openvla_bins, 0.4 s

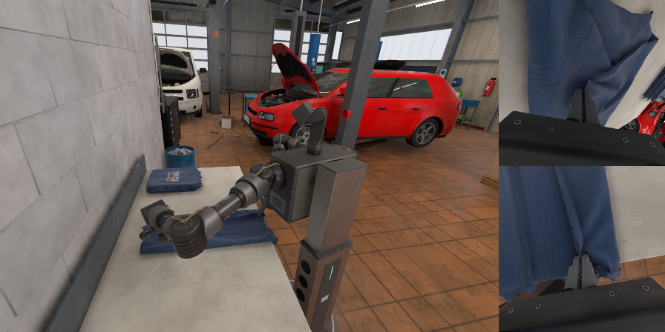R 56 272 1317, -41 87 29, -23 -41 89, 3. L -372 337 1106, -2 54 84, -17 -83 53, 3. Base. Camera 805, 4 -91 -40

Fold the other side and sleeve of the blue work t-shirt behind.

128 129 127 128 128 128 19 128 129 127 128 128 128 21 128 128 128
